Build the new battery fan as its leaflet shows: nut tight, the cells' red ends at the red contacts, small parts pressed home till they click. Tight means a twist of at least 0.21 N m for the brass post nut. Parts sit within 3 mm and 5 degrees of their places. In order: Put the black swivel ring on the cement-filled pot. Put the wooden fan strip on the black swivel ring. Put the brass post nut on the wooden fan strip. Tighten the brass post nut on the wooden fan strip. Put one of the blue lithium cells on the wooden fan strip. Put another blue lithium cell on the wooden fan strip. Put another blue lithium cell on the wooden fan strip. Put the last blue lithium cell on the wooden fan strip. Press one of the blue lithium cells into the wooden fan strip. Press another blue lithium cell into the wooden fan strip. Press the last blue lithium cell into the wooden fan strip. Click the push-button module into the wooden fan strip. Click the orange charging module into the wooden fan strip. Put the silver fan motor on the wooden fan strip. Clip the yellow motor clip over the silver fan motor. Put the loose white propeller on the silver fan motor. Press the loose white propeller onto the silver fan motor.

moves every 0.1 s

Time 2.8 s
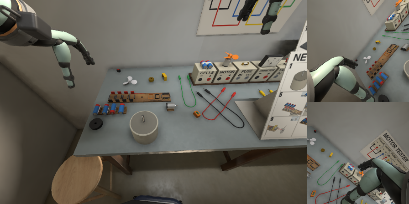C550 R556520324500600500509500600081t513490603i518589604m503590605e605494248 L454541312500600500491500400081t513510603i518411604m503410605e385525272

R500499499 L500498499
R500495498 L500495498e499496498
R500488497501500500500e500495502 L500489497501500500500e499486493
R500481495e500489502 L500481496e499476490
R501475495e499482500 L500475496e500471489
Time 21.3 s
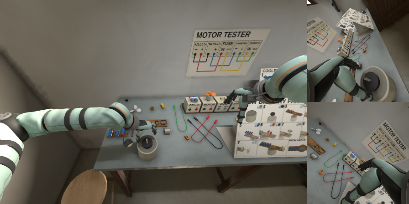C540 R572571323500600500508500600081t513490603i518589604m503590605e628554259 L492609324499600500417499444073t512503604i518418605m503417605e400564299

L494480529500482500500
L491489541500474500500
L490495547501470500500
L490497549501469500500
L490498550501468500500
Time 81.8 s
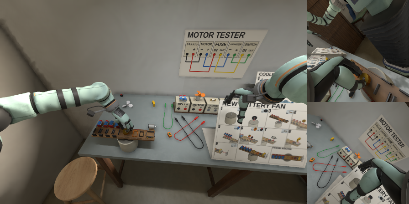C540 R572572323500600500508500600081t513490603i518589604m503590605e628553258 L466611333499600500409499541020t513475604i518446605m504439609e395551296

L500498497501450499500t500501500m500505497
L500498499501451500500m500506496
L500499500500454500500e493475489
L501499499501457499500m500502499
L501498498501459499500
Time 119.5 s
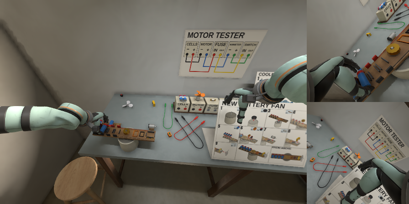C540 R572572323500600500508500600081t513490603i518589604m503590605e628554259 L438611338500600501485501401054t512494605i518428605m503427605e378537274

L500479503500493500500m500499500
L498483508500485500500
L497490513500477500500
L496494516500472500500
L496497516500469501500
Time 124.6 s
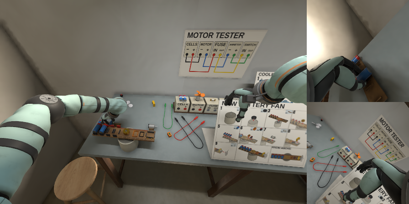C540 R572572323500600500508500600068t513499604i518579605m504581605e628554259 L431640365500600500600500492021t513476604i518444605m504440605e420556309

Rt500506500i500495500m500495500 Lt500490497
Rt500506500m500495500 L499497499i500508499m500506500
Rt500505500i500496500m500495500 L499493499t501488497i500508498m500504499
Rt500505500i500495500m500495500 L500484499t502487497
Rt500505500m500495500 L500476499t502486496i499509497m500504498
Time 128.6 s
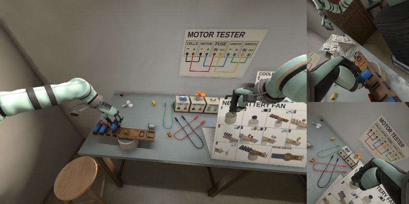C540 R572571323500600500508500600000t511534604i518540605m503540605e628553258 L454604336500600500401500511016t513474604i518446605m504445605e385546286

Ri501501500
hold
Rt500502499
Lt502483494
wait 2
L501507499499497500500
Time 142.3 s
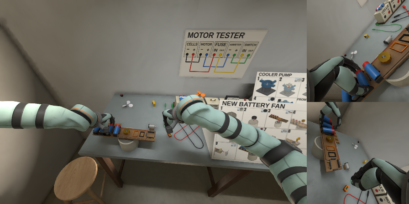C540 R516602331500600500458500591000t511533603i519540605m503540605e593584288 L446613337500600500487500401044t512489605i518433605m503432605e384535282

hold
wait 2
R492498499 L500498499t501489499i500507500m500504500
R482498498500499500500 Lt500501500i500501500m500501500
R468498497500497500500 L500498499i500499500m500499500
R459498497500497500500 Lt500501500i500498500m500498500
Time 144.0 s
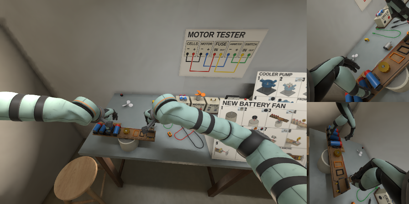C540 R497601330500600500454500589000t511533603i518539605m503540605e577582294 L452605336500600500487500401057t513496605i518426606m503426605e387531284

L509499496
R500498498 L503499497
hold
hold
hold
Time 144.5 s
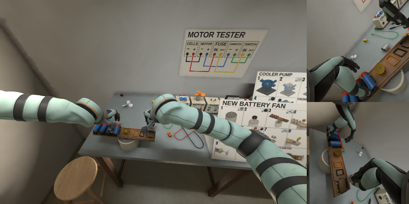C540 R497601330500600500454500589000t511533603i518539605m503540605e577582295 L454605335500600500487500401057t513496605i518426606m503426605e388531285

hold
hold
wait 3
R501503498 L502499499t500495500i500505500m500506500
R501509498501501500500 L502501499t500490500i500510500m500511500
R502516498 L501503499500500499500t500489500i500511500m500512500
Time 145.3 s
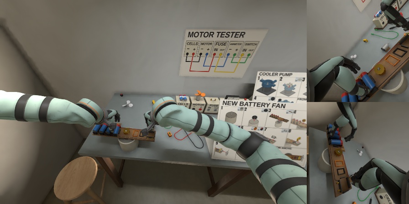C540 R497605329500600500454500589000t511533603i518539605m503540605e577583294 L455606335500600500487500401045t513490605i518432606m503433605e389531285

R502522498 L501504499t500490500i500511500m500512500
R501523499i500502500 L501503499t500490500i500506500m500505500
R501520499 L501501498t500497500i500506500m500505500
R501514499 Lt500496500
R501508499 L501499499t500498499i500503499
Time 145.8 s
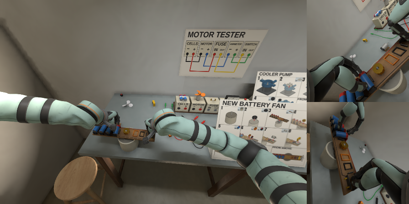C540 R497616330500600500454500589000t511533603i518540605m503540605e577590290 L455608335501600500487500401026t513481605i518441606m503443605e388532286

R501504499 Lt500493498i499506498m500502499
R501502499
R501502499 Lt500494499i500505499m500502499
Lt500495499i500503500m500502500
Lt500502501i500498501m500499501
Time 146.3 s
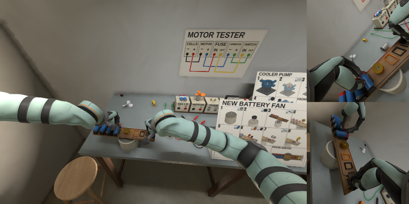C540 R497616330500600501454499589000t511533603i518540605m503539604e578591290 L455608335501600500487500401014t513473603i518448604m503445604e389532286

Lt500505501i500496501
hold
Lt500503501
hold
hold
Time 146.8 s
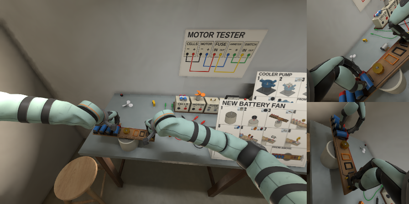C540 R497616330500600501454499589000t511533604i518540605m503539604e578591290 L455608335501600500487500401022t513478604i518444605m503444605e389532286

hold
hold
hold
L501501499
L500504499500500501500
L500506499
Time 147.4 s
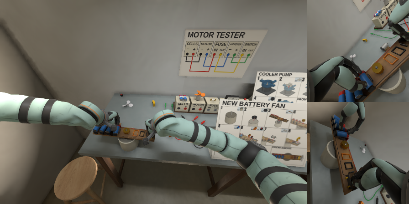C540 R497616330500600501454499589000t511533603i518540605m503539604e578591290 L455609336500600500487500401022t513478605i518444605m503444605e389533287

L501509499
L500512499
L500514499i500498501m500498501
Rt501508497i500497498m500499499 Li500497502
Rt503521491i499488494m501495497 L498510499i500496502m500497502
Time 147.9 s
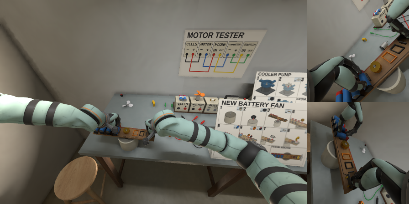C540 R497616330500600501454499589000t511533603i518540605m503539604e577591291 L455611336500600501487501401021t513478605i518445605m503445604e389535289

Rt505532482i497481489m501491495 L499498499m500497502
Rt506532481i498481488m501492495 L498492500
Rt506530482 L491489501
L484490501i500501500m500501500
L482496501m500501499
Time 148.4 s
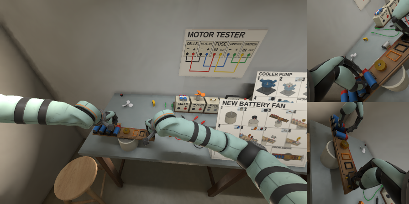C540 R497616330500600501454499589000t511539602i517536603m503539603e578591290 L451608336500600500487500401023t513478605i518442606m503442606e386533284

Rt507528484 L484501501
Rt505521488i499488493m501494496 L490505501
Rt503514493i500493496m500496498 L497508500
Rt502506497i501498499m500499500 L501509499
Rt501498500i503502502m499502502 L501509499i500500499
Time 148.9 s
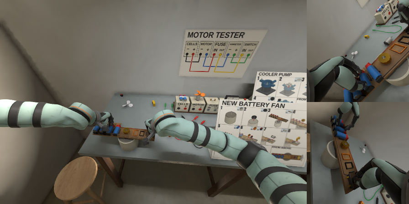C540 R497616330500600501454499589000t509539602i515538603m503540604e577591291 L446611337500600500487500401023t513478605i518443606m503443605e384534282

Rt502497500i505503502 L500506500
L500504500
Ri501501501 L500498500
L499492500
L493488501t499500500
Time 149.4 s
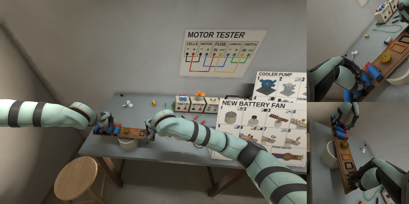C540 R497616330500600501454499589000t511536602i520541605m503539604e578591290 L446610337500600500487500401022t513478605i518443605m503443605e384534281

L485490501e493493487
Ri500501500 L482496500
L484500501
L491505501
Rt501512495i499493497m500498499 L498508500
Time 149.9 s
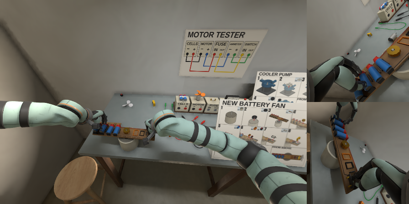C540 R497616330500600501454499589000t511536602i519540605m503540604e578591290 L438609338500600500487500401022t512478605i518443605m503443605e380533275

Rt503524488i497485492m501494496 L501509499
Rt505529483i496481488m501491494 L501509499i500500501
Ri496482489 L501505500t501500500
Rt505523485i498481488
Rt504522486 L500498499
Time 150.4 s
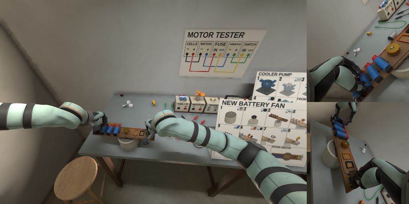C540 R497617330500600501454499589000t512543600i517537603m505539604e577591291 L437611338500600500487500401022t512478604i518444605m503443605e380534277

Rt504522486m499491495 L499491499
Rt505523486i497481488 L492488501
Rt503520487i498483490m499492496 L485490501
Rt502513492i499488494m499495498 L483496500
Rt500505496i500493497m498497499 L484501500
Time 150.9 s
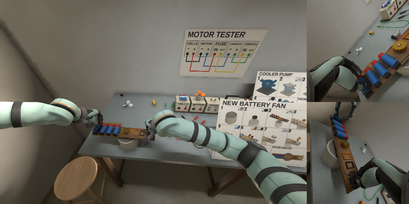C540 R497617330500600500454500589000t512544600i518538604m504539604e578591290 L432608338500600500487500401022t513478604i518444606m503443605e378532270

Rt499498500i502498500m498500501 L490505500
Rt499493501i502501500m500503502 L498508500
Ri499502501 L501509500
Rm500504502 L501509499t499500500i500499500
Ri500501500 L500506499
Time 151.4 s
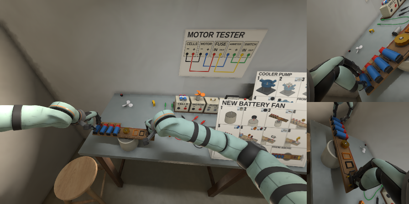C540 R497616330500600501454499589000t512541599i520539605m503537604e577591290 L429611339500600500487500401022t513478604i518444606m503443605e377534271

L500503499
Rt497495501i501501500 L501499500
L501494500t499500500m501501500
L500489499
L501487498
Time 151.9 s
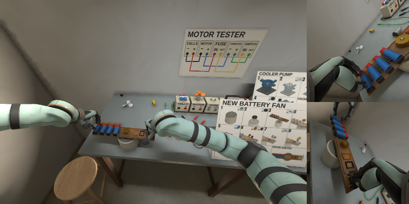C540 R497617330500600500454500589000t512540599i520538604m503537604e578591290 L429609339500600500487500401022t512478604i518443605m504443605e377533269

Ri502503501m499504502 L501491498
Rt496495501 L501496499t501500500
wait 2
Rt496495501
hold
Ri502503501
Rt495495501
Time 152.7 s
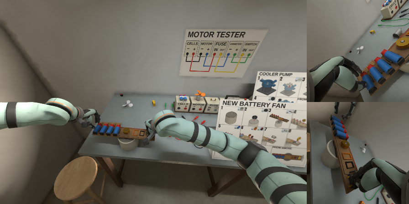C540 R497617330500600500454500589000t512539599i521539604m503537604e578591290 L429608339500600500487500401022t513478604i518443605m504444605e377532269

Rt496496500 L499498499t500503500i500497500m499497500
R501496499t495490501i502507502m499509503 L492498501500499500500t500508500i500492500m499491500
R501492499t495481502i503517503m499519503 L483497503500497500500t500514500i500486500m500486500
R500486499t495475502i502525503m498524502 L467494505500495500500t500517500i500483500m500483500
R501481498t499479502i500522502m500524501e497494503 L453493508500493500500t500519500i500482500m500482500
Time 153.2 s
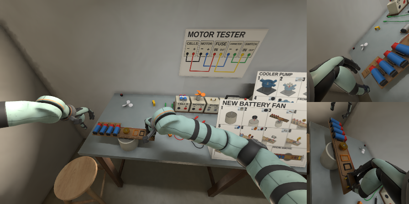C540 R497612330500600500454500589022t507521600i524555608m502556607e577589291 L418606341500600500493500400052t513493605i518428606m503428605e375532264

R501477498t501487502i499517501m501516499e498491504 L446494510500492500500t500518500i500485500m500482500
R501476499t502494502i498511500m502507499 L445497510500492500500t500515499i500486499m500485500
R501482500t502499502i497505499m501501499 L446506509501492501500
R501488500t502500501i498502498 L448516509501493501500
R501493499t502501501i498501498 L450524509500493500500
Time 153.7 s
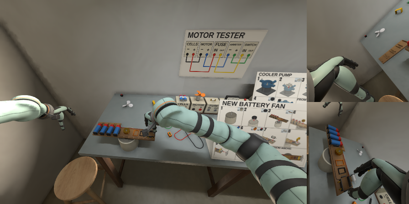C540 R497604330500600500454500589041t510512603i520565609m503566606e577584294 L391610347501600500506500400081t513510603i518413605m503411605e373534259

L451528509500493500500e504508517
Ri499501498 L453529509501493501500
Rt501501501i499500499 L456526508501493501500
L467519505501495501500
Rt501501501i499499499m500499499 L480511503501497501500
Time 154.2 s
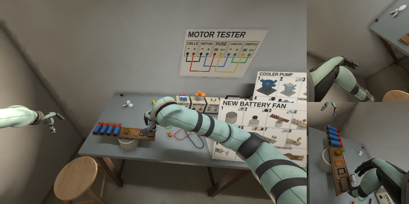C540 R497603329500600500454500589040t512513604i519566606m503566606e577584293 L365625351501600500518500402081t513510603i518413605m503410605e375539267

L491505501
Rt501500500
Rt501500500
hold
B500500499
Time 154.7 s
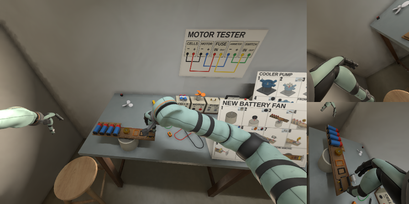C540 R497603329500600500454500589039t513513604i518565605m503565605e577584294 L363626352500600501519500402081t513510603i518413605m503410605e375541268

B501504493
B502510481
B504517468
B506523456
B508529446
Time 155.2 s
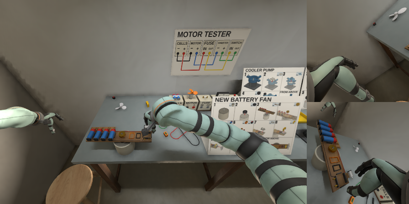C540 R497603330500600500454500589039t513513604i518565605m503565605e576584295 L363626352500600501519501402081t513510603i518413605m503410605e375541266

B509534437
L500499499 B510536431
B511537428
B511538427
B510538429
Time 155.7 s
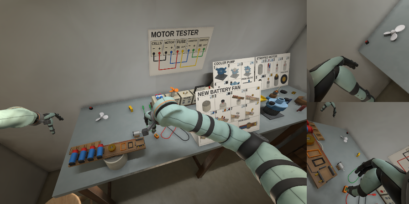C540 R497603330500600500454500589039t513513604i518565605m503565605e577584294 L364626352501600501519500402081t513510603i518413605m503410605e375541269

B510535434
B509531441
B507526450
B505520461
B503514474
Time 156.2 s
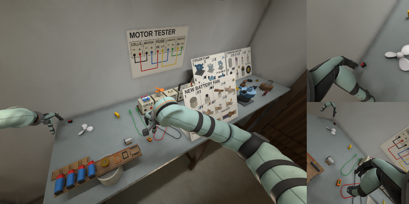C540 R498603329500600500454500589039t513513604i518565605m503565605e578584293 L364627352501600500519500402081t513510603i518413605m503410605e376541268

B502507488
hold
hold
hold
hold
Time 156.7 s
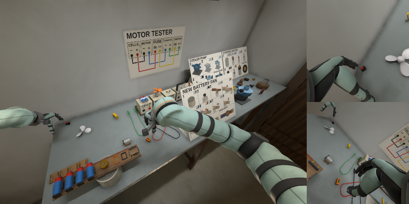C540 R497603329500600500454500589039t513513604i518565605m503565605e577584294 L363626352500600501519501402081t513510603i518413605m503410605e375541268

hold
hold
hold
hold
hold
hold
